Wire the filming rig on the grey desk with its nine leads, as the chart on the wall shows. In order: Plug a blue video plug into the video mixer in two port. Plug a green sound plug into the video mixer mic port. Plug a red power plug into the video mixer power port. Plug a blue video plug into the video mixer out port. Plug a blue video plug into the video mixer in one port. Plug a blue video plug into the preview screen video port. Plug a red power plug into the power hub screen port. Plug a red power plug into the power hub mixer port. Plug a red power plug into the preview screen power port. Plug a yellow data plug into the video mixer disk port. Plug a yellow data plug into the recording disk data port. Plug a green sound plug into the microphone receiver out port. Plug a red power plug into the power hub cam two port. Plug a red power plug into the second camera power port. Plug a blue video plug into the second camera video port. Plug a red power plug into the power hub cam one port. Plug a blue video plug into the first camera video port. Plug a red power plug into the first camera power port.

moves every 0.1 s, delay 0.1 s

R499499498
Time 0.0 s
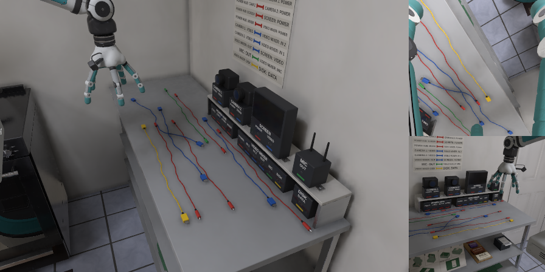C532 R428600474500600500452500588158t500410647i585472647m553573647r447573647l415472647e346504423

Rt500504500i496501500m498497500r502497500l504501500
R500498499t500507500i493502500m496494500r504494500l507502500
R500497499t500510500i491503500m494492500r506492500l509503500
Rt500510500i491503500m494492500r506492500l509503500
Rt500508500i491503500m494492500r506492500l510503500
Rt500506500i490503500m494492500r506492500l510503500
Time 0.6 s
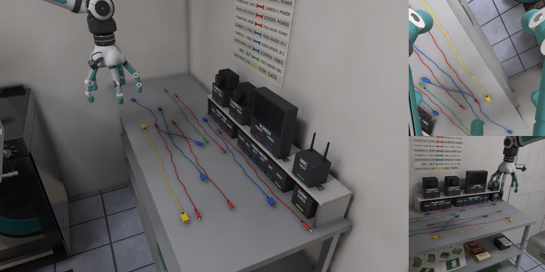C532 R428600474500600500452500588139t500423647i574476647m545563647r455563647l426476647e346504423

Rt500505500i490504500m494491500r506491500l510504500
Rt500506500i490504500m494491500r506491500l510504500
R499499498t500507500i490503500m494491500r506491500l510504500
R499499497t500507500i489503500m493491500r507491500l510503500
Rt500508500i489503500m493491500r507491500l511503500
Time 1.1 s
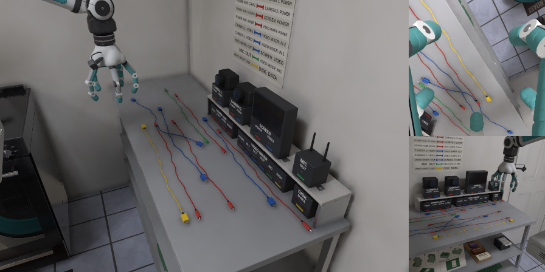C532 R428600474500600500452500588111t500433647i559481647m536549647r464549647l442481647e346504423

R499499498t500508500i489504500m493491500r507491500l511503500
Rt500509500i489504500m493491500r507491500l511504500
Rt500508500i495502500m497496500r503496500l505502500
Rt500509500i495502500m497496500r503496500l505502500
Rt500510500
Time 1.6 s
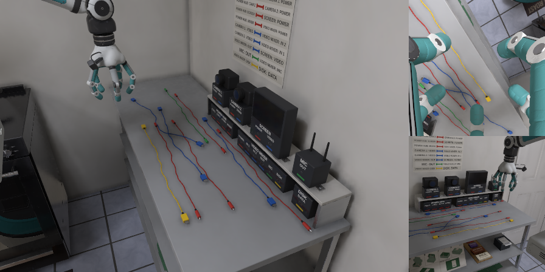C532 R428600473500600500452500588083t500446647i545485647m528538647r472538647l455486647e346504423

Rt500504499i493502498m496494498r504494498l507502498 B504502498
Rt500516495i477507492m486480492r514480492l523507492 B513508494
Rt500503500i500499500m501500500r499500500l500499500 B525516488
Rt500507499i496501499m497496499r503496499l504501499 B535522484
Rt500496502i511497503m507510503r493510503l489497503 B541525481
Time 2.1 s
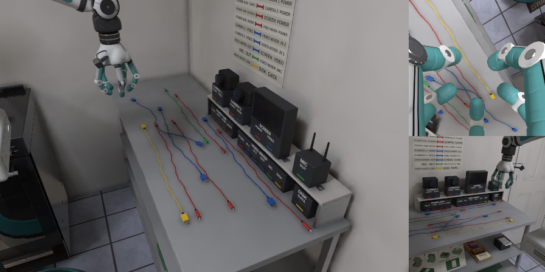C532 R433599477500600500454500589058t500459645i533489644m521528645r479528644l467489644e349504428

Rt500497501 B542525481
Ri507498502l493498502 B538522483
B529517486
B517510491
hold
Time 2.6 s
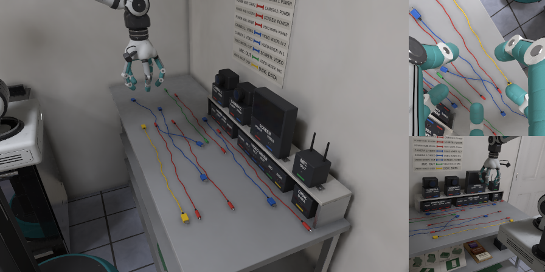C532 R451600491500600499460500592072t500456646i541487647m526535646r474535646l459487647e363504446

hold
hold
hold
hold
hold
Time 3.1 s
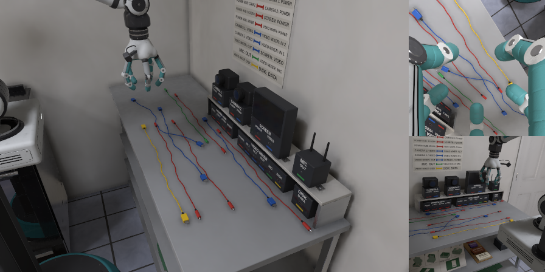C532 R450600490500600500460500592072t500456647i542487647m526535646r474535646l458487647e364504448

hold
hold
R512511507500496500500
R524523517500492500500
R529531523500492501500
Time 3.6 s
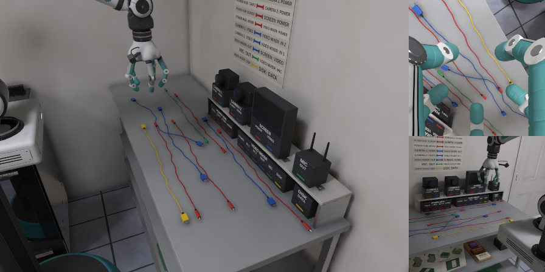C532 R454603493500600500456500590072t500456647i542487647m526535646r474535646l458487647e367505449

R528532523499494501500
R526534523499495501500
R524534522500495501500
R523534522500495501500
R524535522500495500500
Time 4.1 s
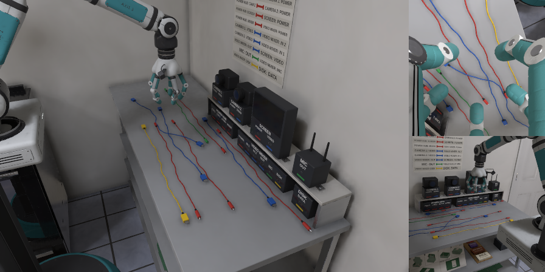C532 R468622507497600498446500584072t500456647i542487647m526535646r474535646l458487647e388515462

R524536522500496499500
R523536522501496499500
R521536522501495499500
R521536522501495499500
R520537521501496498500
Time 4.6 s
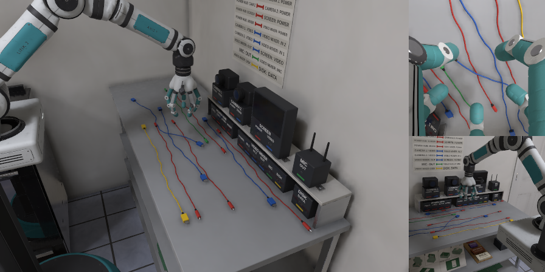C532 R481643520497600497439500579072t500456647i542487647m526535646r474535646l458487647e404531474

R519538520501496498500
R518539520502495498500
R516540520502495497500
R512542518501495497500
R507541515501495498500
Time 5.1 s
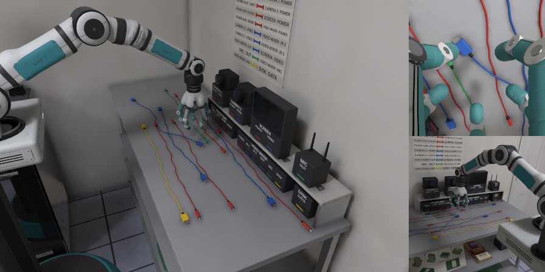C532 R491665533500600498432501573072t500456647i542487647m526535646r474535646l458487647e415552483

R503530508501496499500
R501517502
R499506499
R499501498
hold
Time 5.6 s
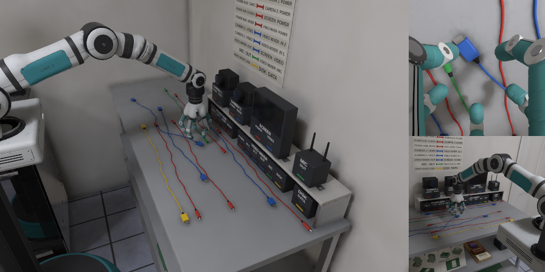C532 R492677536500600499429501570072t500456647i542487647m526535646r474535646l458487647e418564487

hold
Ri492502502m494492501r506492501l508502502
hold
Ri492503502m493491500r507491500l508503502
Ri489504500m494493499r506493499l511504500
Ri488504498l512504498
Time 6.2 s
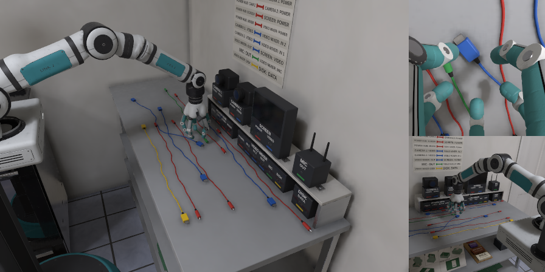C532 R492677536501600499429501570060t500456647i535488649m521528647r479528647l465488649e418564487

Ri487504497m498497500r502497500l513504497
hold
hold
hold
R499507499
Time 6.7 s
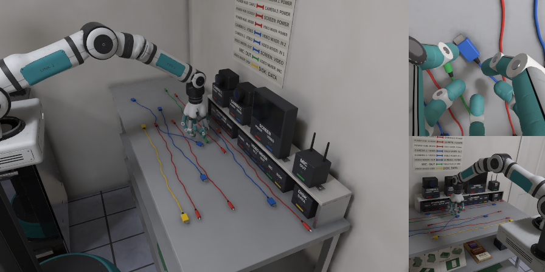C532 R492677536501600499429501570052t500456647i520493647m517523647r483523647l480493647e418564487

R499515499
R500518499
R500517499
R499513499
R499509499
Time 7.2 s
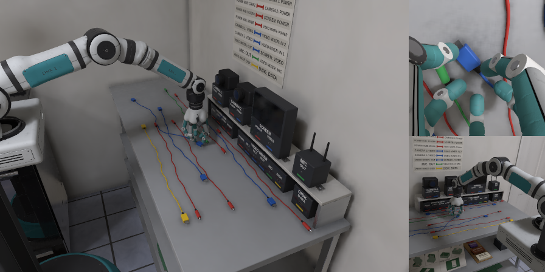C532 R492685536501600499429501570052t500456647i520494646m517523647r483523647l480494646e419569488

R500506498
R501505497
R501503497
hold
hold
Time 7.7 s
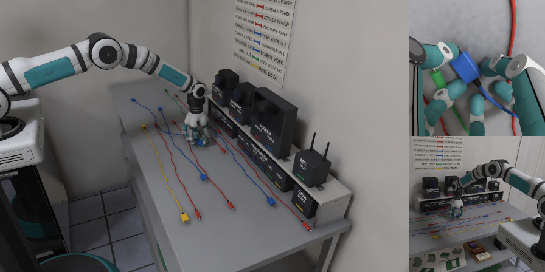C532 R493688536501600499429501570052t500456646i520494646m517523647r483523647l480494646e420572488

hold
hold
Rm495493501r505493501
hold
Rm495493500r505493500
Rm495493500r505493500
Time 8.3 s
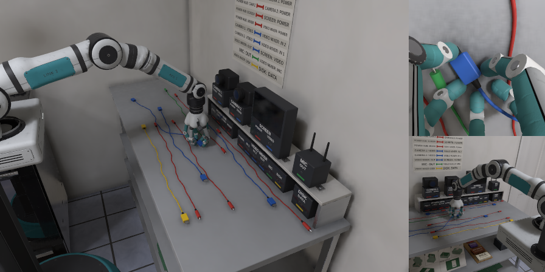C532 R493689536501600499429501570045t500456646i520494646m514519648r486519648l480494646e420572488

Rm495493500r505493500
Rm495493499r505493499
Rm495493499r505493499
Rm495493498r505493498
Rm497496498r503496498
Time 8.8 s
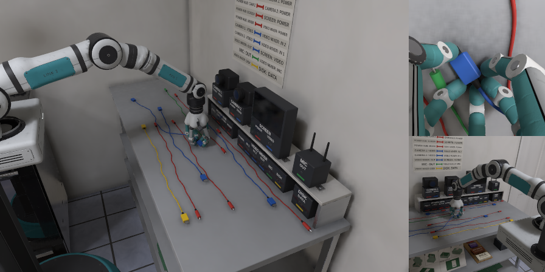C532 R493689536501600499429501570030t500456647i520494646m507510648r493510648l480494646e420572488

Rm498499499r502498499
Rr502500499
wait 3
R498499500495500494500
R497499501489500489500
R496498502486500487500
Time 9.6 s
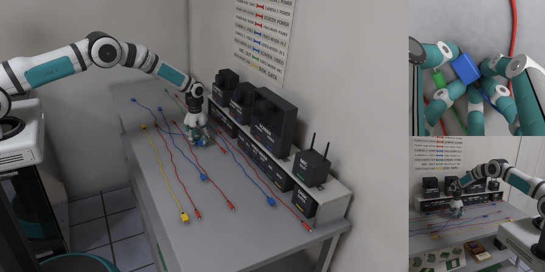C532 R493689536507600494429509570026t500456647i520494646m507506647r493506647l480494646e419571489

R497498501486500487500m498500499
R497498501487500487500m498500499
R498499501487500487500m498500500
R497499501487500487500m499500500
R497500501486500487500
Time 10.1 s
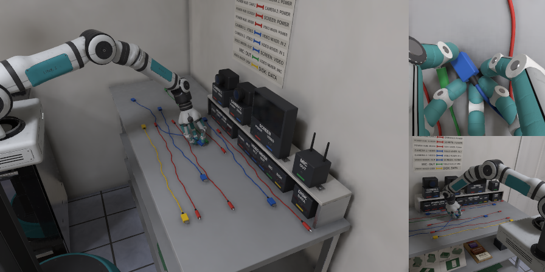C532 R492688536531590470436543563025t500456647i520494646m505507647r494507647l480494646e412572498

R497500501486500487500
R498500501488500488500
R498499500493500493500
hold
hold
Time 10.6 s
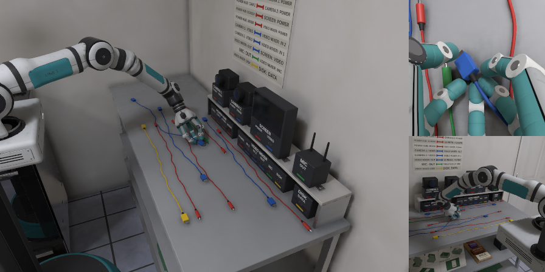C532 R492688537547576454446565553025t500456647i520494646m506507647r494507647l480494646e407579505

hold
R500499499
hold
hold
hold
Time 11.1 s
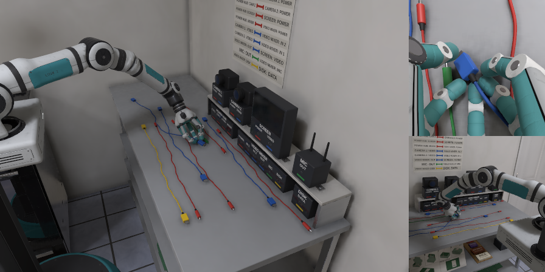C532 R492688537547576454446565553026t500456647i520494646m507507647r493507647l480494646e407580505

Ri498501500l502501500
Ri492503500l508503500
Ri492503500l508503500
Ri492503499l508503499
Ri490503497l510503497
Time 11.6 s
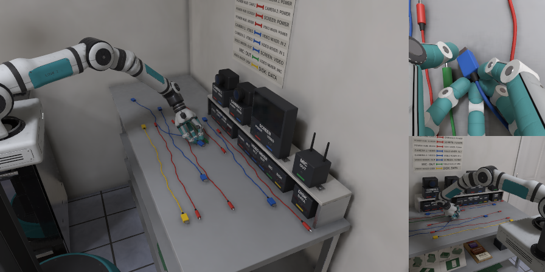C532 R492688537547576454446565553026t500456647i514496647m506507647r494507647l486496647e407580505

Ri491503497l510503497
hold
Ri486504493l512504494
Rl513504493
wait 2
R499498499499500499500
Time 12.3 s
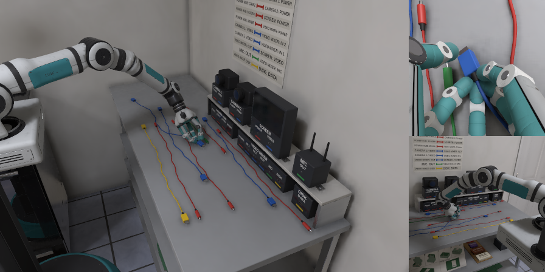C532 R492688537547576454446565553027t500456647i512497648m506508648r494508648l488497648e407580505

R499496499
R498493499500498500500
R497488500500497500500
R496481501500494499500
R495476503500491499500
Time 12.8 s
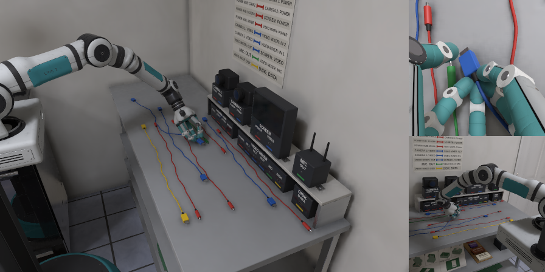C532 R491684537549575455445566551027t500456647i512497648m506509648r494509648l488498648e406576505

R492473505500488500500
R490474506499486500500
R493483504500491500500
R498494501500497500500
hold
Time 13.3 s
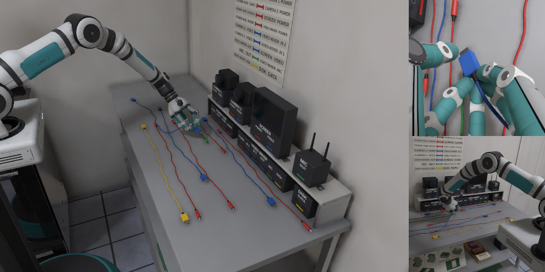C532 R488673540557574465437567539027t500456647i512497648m506509648r494509648l488498648e402560503

hold
hold
hold
B500497500
B500489500
B501478500
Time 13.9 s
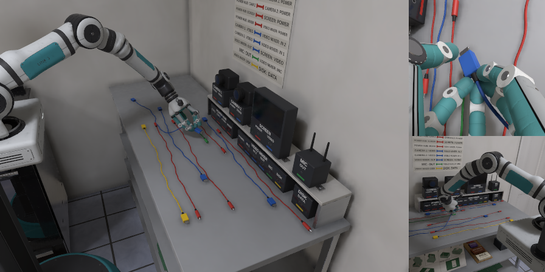C532 R488674540557574465437567539027t500456647i512497648m506509648r494509648l488498648e402560503

B501467500
B501456500
B501448501
B502442501
B502438500
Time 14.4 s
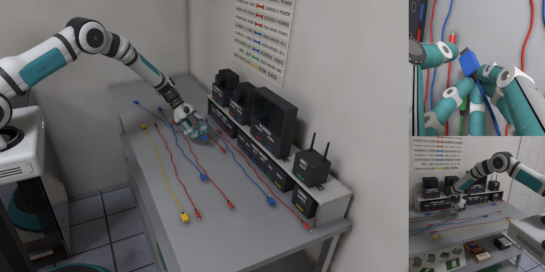C532 R496674522557574465437567539028t500456647i512497648m506509648r494509648l488498648e410560485

B502436500
B502436501
B502438501
B502442500
B501449500
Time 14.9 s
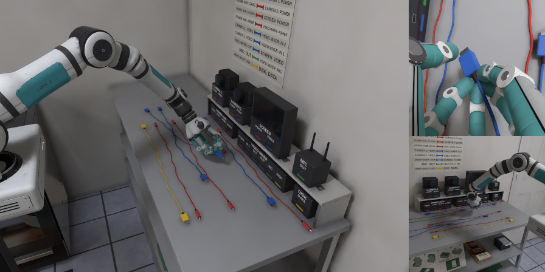C532 R511674491557574465437567539028t500456647i512497648m506509648r494509648l488498648e425560454

B501457500
B501467500
B501478500
B500490500
hold
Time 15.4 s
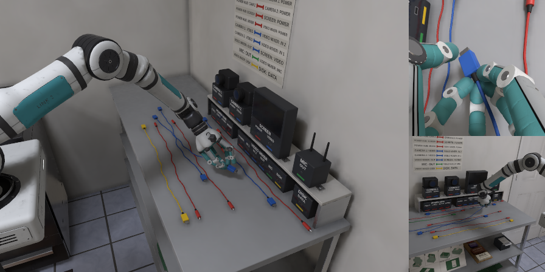C532 R521674471557574465437567539028t500456647i512497648m506509648r494509648l488498648e434560434

R498499500
hold
hold
hold
hold
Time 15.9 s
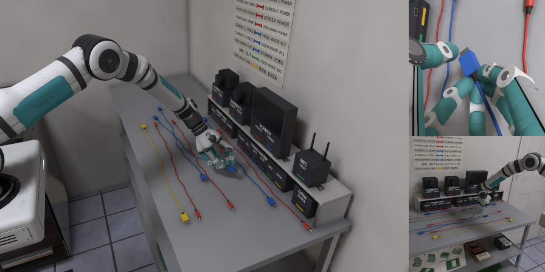C532 R520674471557574465437567539028t500456647i512497648m506509648r494509648l488498648e434560434

hold
R497495500498494497500
R496491501497488494500
R494490502497486493500
R493492502497485493500
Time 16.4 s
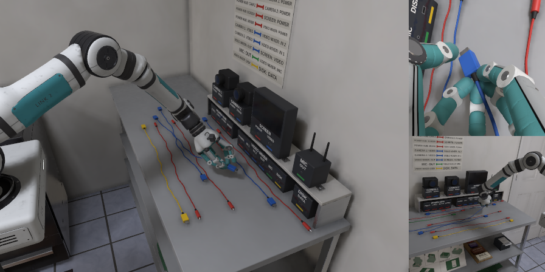C532 R520672472564571469437571531028t500456647i512497648m506509648r494509648l488498648e433557433

R493494503497484494500
R493495503497484496500
R494496503498485497500
R495497504499484497500
R495500505500484498500
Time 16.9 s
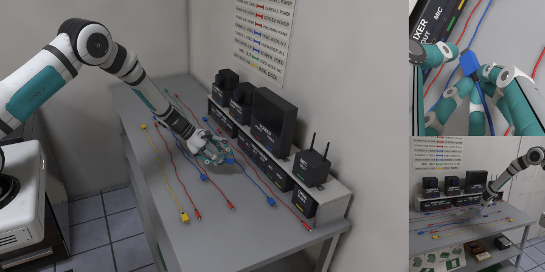C532 R517669474577563486438578509028t500456647i512497648m506509648r494509648l488498648e429550432

R496501505501484498500
R499504506501484499500
R503506507501483500500
R507508509501483501500
R511511510501484501500
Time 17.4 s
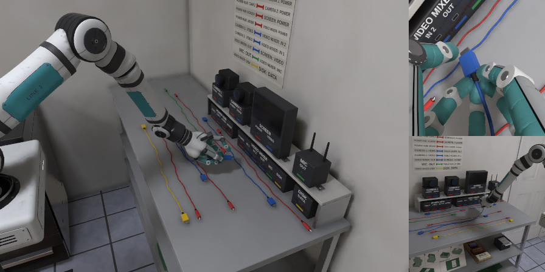C532 R516671479579561512440580490028t500456647i512497648m506509648r494509648l488498648e431547429

R519515512502486500500
R526518514503488499500
R532519515503493498500
R534518514504499497500
R528511511503501497500
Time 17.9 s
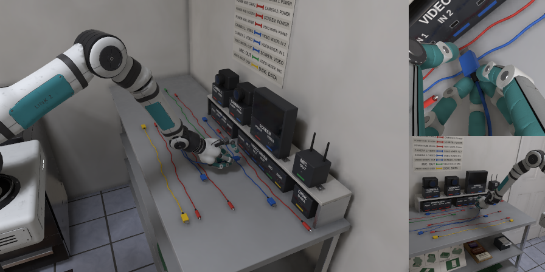C532 R528680488574560531444580479028t500456647i512497648m507509648r494509648l488498648e440558428

R518502506
R508497502
R502498500
R500499499
hold
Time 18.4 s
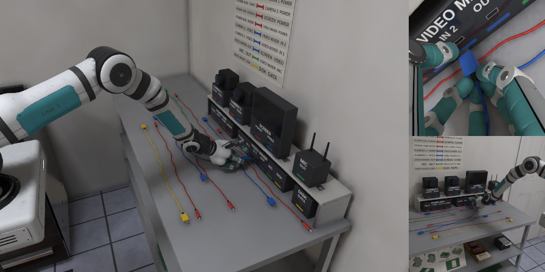C532 R536683492576557532446582481028t500456647i512497648m507509648r494509648l488498648e443567428

hold
hold
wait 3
R505500501502500498500
R509500503504499496500
R508500503504499497500
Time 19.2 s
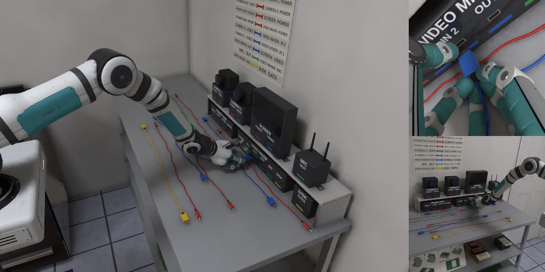C532 R538683493577555533447583483028t500456647i511497648m507509648r494509648l488498648e443568429

R504499501
R504498500
R505498501
R504499501
R505498501
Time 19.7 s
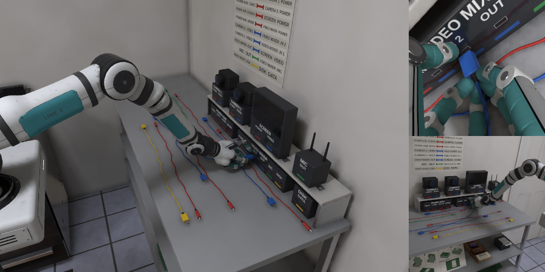C532 R541683494577553535449585485029t500456647i512497648m507509648r494509648l488498648e444571428

R506497501
R508497501
R509497502
R509496502
R511495503i487499494l513499494
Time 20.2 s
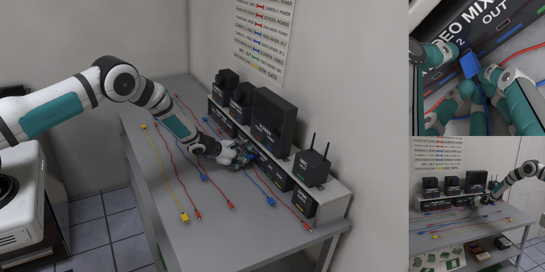C532 R542684495577554535448584484030t500456647i512500648m506511649r494512649l488501648e445572428

R511496503i487500493r502491496l513499493
R506498501r502492497
R501499499i488500494r501494498l510499495
R497500498
R495500497
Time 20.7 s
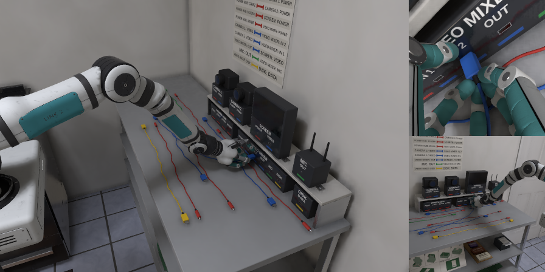C532 R543683495577553535449584484030t500456647i512499648m506511649r495511649l488500648e445573428

Rr501496498
R497498498l511503494
hold
Ri489503494l510503494
Rt500513501i504497498m505507499r494508499l496496498
